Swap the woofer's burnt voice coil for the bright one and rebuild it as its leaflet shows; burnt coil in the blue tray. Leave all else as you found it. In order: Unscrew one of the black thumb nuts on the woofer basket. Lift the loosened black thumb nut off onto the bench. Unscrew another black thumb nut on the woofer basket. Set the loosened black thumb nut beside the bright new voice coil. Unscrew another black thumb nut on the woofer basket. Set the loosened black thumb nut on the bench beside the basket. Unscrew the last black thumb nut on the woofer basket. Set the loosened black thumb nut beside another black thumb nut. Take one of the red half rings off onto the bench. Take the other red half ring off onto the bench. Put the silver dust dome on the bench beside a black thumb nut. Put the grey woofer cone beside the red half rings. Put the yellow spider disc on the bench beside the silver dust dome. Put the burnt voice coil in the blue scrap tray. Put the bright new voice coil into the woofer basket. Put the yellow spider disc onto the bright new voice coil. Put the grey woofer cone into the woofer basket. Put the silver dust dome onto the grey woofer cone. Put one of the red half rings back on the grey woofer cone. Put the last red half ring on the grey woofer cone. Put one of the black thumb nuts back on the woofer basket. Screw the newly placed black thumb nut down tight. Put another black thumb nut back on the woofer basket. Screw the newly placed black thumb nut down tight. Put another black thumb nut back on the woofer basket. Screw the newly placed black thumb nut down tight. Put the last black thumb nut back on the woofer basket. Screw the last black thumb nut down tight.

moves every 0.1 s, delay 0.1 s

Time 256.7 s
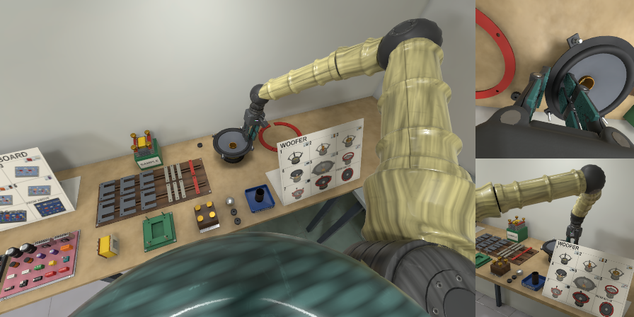C552 R512682425484598494408483465028e597553370 E481552

hold
hold
hold
hold
hold
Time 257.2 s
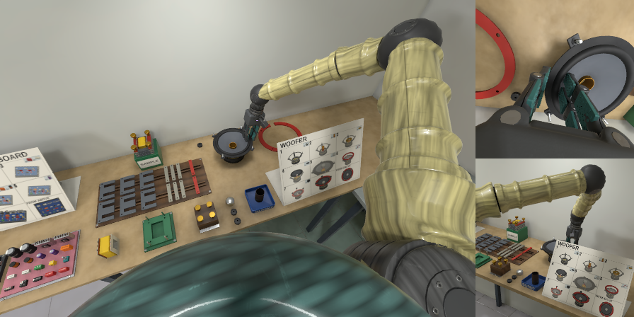C552 R512682425484598494408483465028e597552370 E481552

R499499500500500500510
R500500500
hold
hold
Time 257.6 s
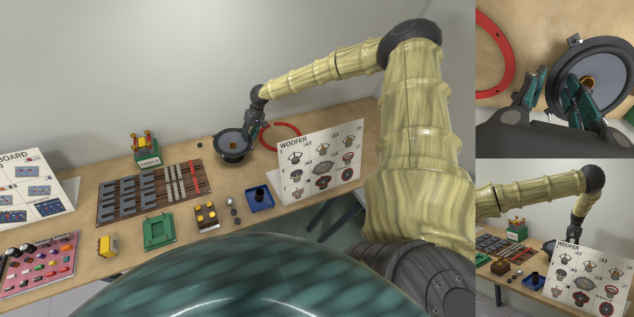C552 R512682425484598494408483465039e597552370 E481552

hold
R499493499
R499484499
R499472497
R498462494e511480491
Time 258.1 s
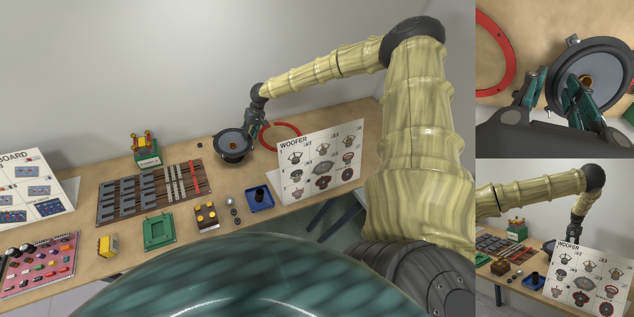C552 R512679425484598494408483465039e598550369 E481552

R495462485500500499500e511478490
R492471473500500498503
R488484462501500498500
R486497455501499497504e494481497
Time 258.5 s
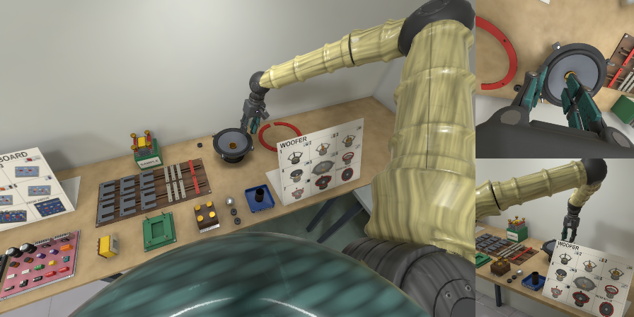C552 R510664418485599495408484465040e602541365 E481552

R485505451501499496500e489485500
R485510451500500497500e486487502
R485513451500500497500e482488504
R485514452501500497503e477490506
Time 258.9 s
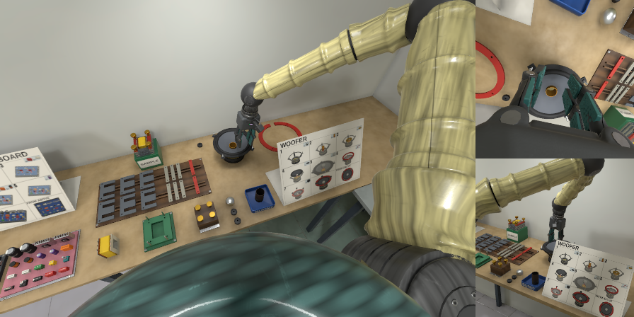C552 R504665398489599497407489465044e598533365 E481552

R485513452501500497500e475490506
R485512452500500497500e472492507
R486513451500500497500e469494508
R486514452501499497504e467498509
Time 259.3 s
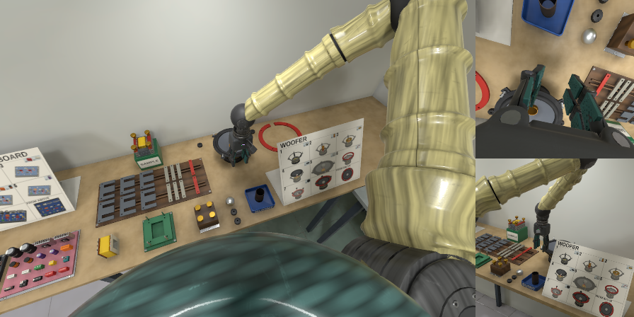C552 R498671376494600498407494465047e586529368 E481552

R486516453501499497500
R486519455500500497500
R488524461500500498500e467518512
R491529469500500499500e474526512
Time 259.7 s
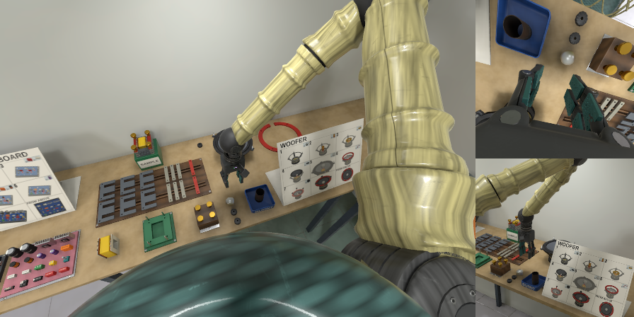C552 R493679356499600500407499464051e570530372 E481552

R495528481e482526510
R498522491500500500500e490521507
R499513497
R500505499
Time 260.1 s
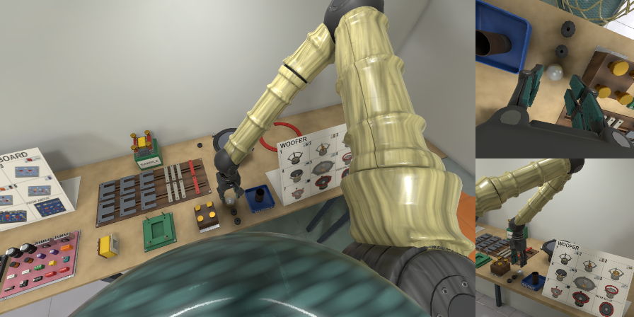C552 R490690346500600500407500464051e561540376 E481552

hold
hold
R500501500
R500508500
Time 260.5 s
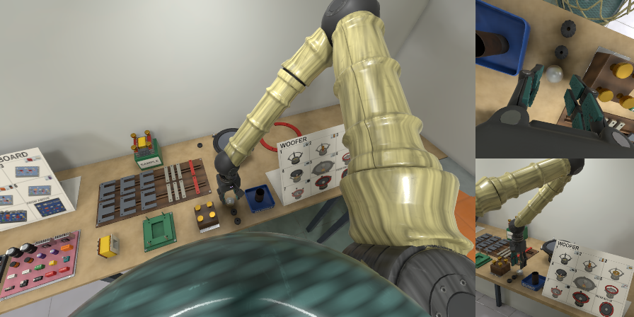C552 R490692346500600500407500464051e561541376 E481552

R500515500
R500521500
R500523501
R500518500
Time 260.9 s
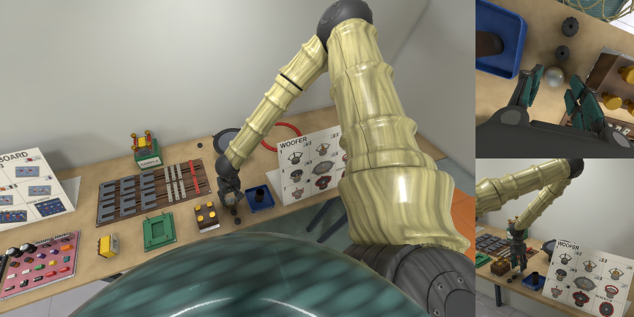C552 R490698346500600500407500464051e559546378 E481552

R499511499
R499505500
hold
R500500500
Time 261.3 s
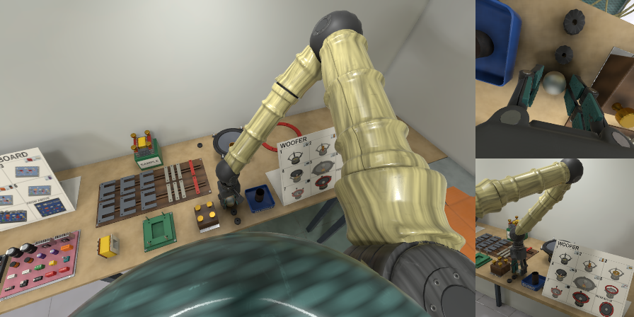C552 R490703346500600500407500464051e557551379 E481552

R500500499500500500485
hold
hold
hold
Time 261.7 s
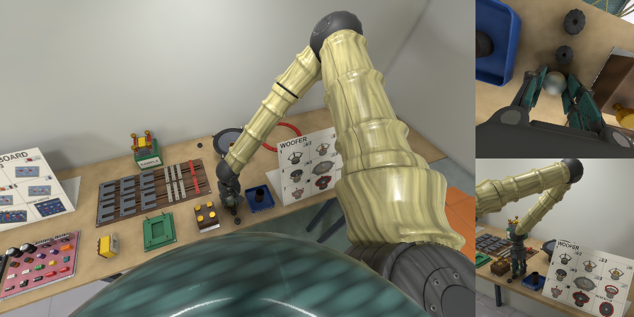C552 R490704346500600500407500464039e557552379 E481552

hold
R500499500500500500496
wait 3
R500490500
R499478501
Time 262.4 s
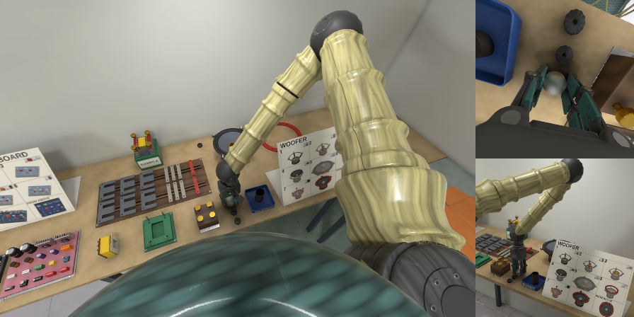C552 R490703346500600500407500464039e557551379 E481552

R499465503e510470493
R500457507e515462490
R501456519e516459487
R501459530e517463486
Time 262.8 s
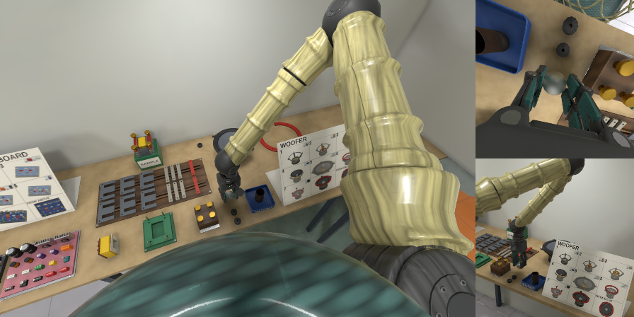C552 R490689348500600500407500464039e562539376 E481552

R501466539e519472488
R501473545e519483491
R501479549e518492494
R501482551e516498496
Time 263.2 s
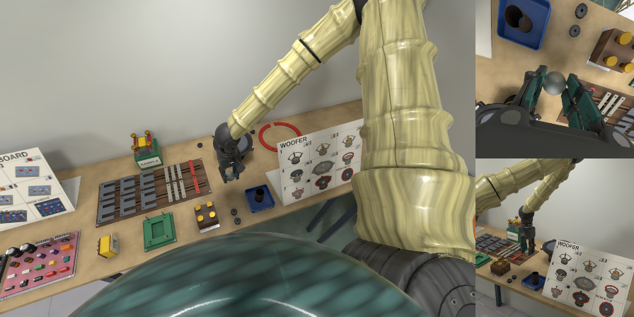C552 R490674364500600500407500464039e570526371 E481552

R501484550e513501497
R501484550e511502498
R502484551e510503499
R501484551e506505501
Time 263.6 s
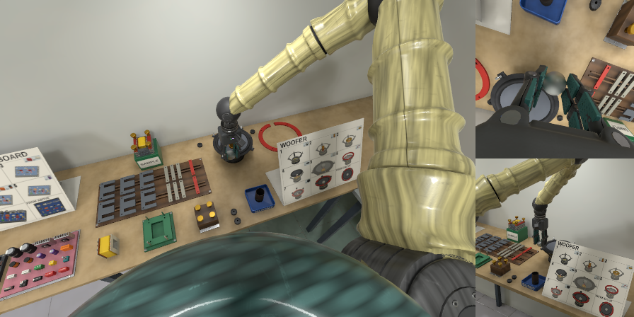C552 R491666387500600499407500464039e577526369 E481552

R501488549e501509503
R501494546e499511504
R501504539501501500500e495514506
R501512529e493515507
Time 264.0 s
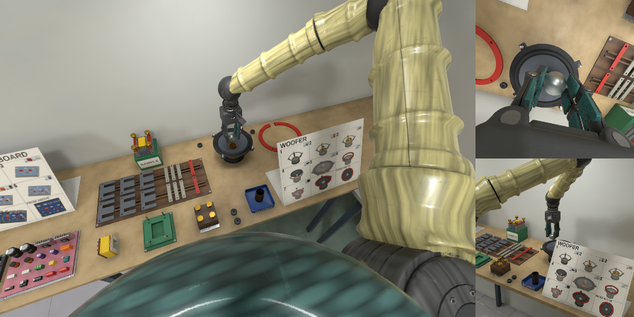C552 R491661408500600499407500464039e578530370 E481552

R500517517e493514506
R499517507e493512505
R500510501
hold
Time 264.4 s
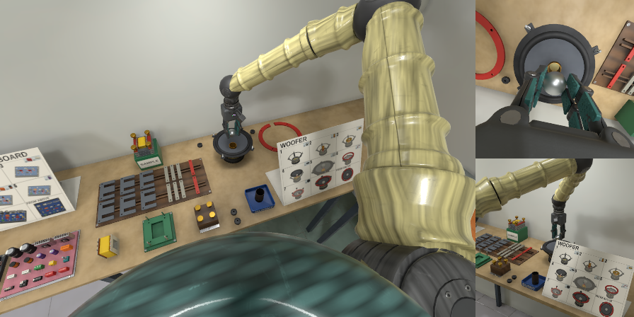C552 R491668417500600500406500465039e575537373 E481552

hold
R499500499
hold
hold
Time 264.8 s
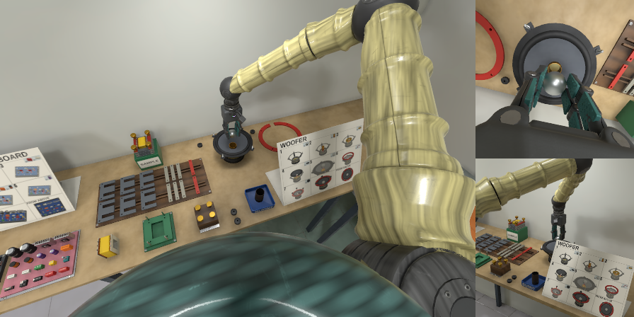C552 R491668417500600500406500465039e575537373 E481552

R501508499
R501516498
R500525499
R500528500e493517506
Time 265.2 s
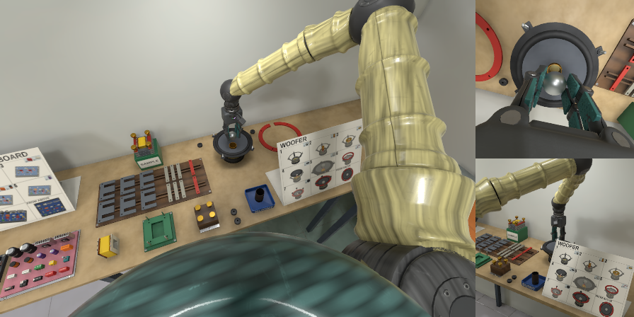C552 R491673417500600500406500465039e573540375 E481552

R500524500e495516505
R500516500e497511503
R500507499
R500501499
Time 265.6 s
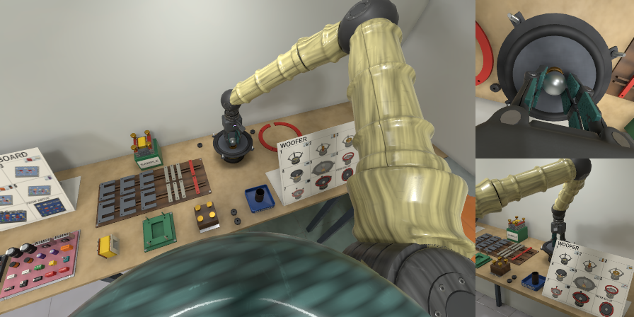C552 R491683417500600500406500465039e572545376 E481552

hold
hold
hold
R500501500
R499503500
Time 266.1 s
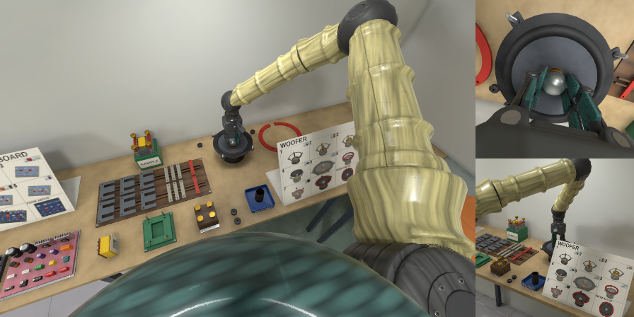C552 R491683417500600500406500465039e572545376 E481552

R499504499
R500503499
R500503500
R500504500
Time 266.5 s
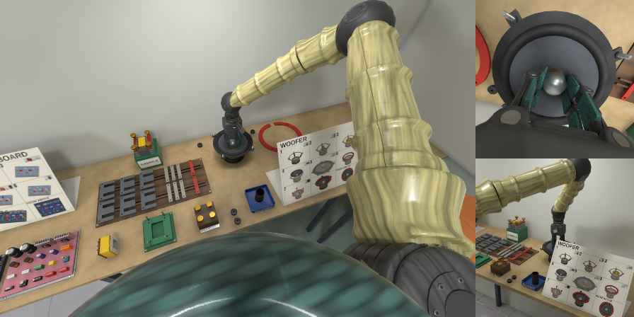C552 R492685417500600500406500465039e571546376 E481552

R499504500
R499503500
R500502499
hold
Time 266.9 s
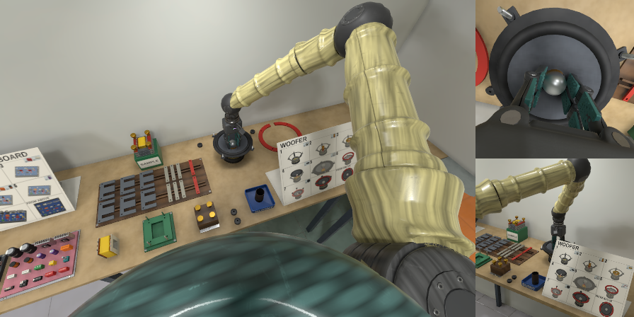C552 R491686417500600500406500465039e570547376 E481552

hold
hold
R499500500500500500510
R499500500500500500508
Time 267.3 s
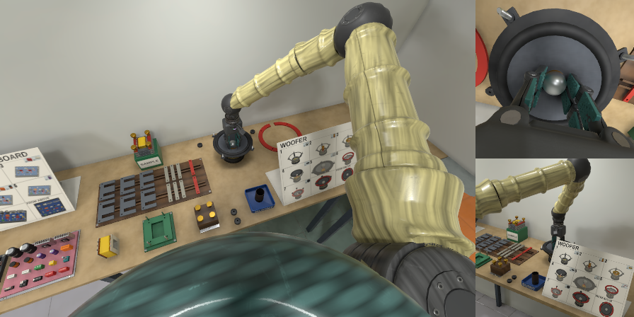C552 R491686417500600500406500465040e570547376 E481552

hold
hold
R500498499
R500490499
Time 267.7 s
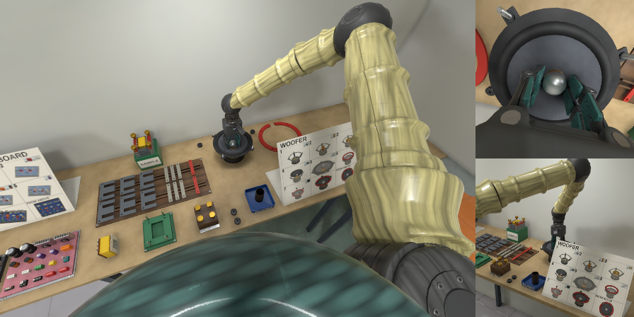C552 R491686417500600500406500465047e570547376 E481552

R500480500
R501467501e511482494
R504458501e516480492
R513460505e521480490
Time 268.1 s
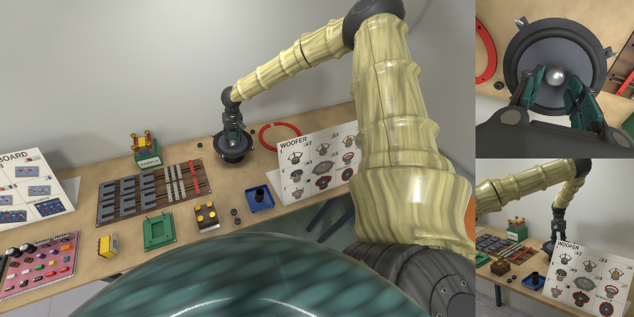C552 R492676417500600500406500465047e573542375 E481552

R523468510e525486490
R534481516e529495491
R542493520500500500497e530503492
R546504521e529508493
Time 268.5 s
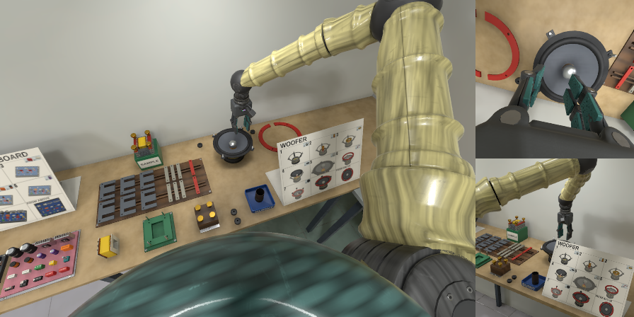C552 R504664423500600500406500465047e584536371 E481552

R546509521500500499500e526511494
R545511521e524512494
R545511520e523513494
R545511520e522513494
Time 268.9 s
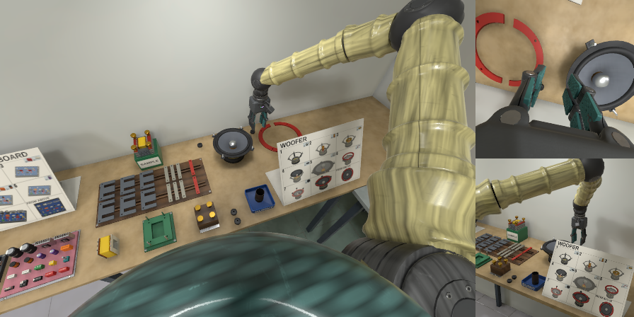C552 R524668432500600500407500464044e597540368 E481552

R545511521e520513494
R545511521e517513495
R545511520500500500497e517515495
R545511520500500500497e516515495
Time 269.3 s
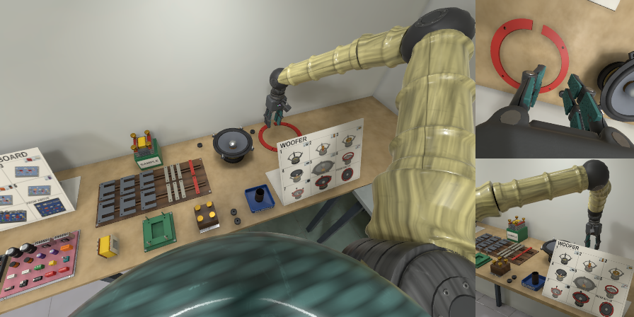C552 R547673443500600500407500464043e608548364 E481552

R545511520e513515496
R545511521e511516497
R545511521e510516497
R544513519e507517499
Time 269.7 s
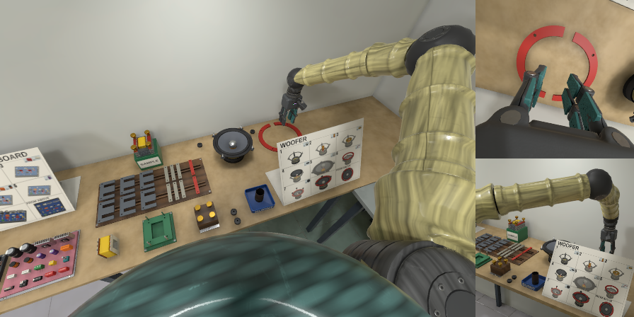C552 R564678452499600499407499464041e612554363 E481552

R542516518e504520501
R536520516e501520501
R528522513501500499500e499521502
R516521508
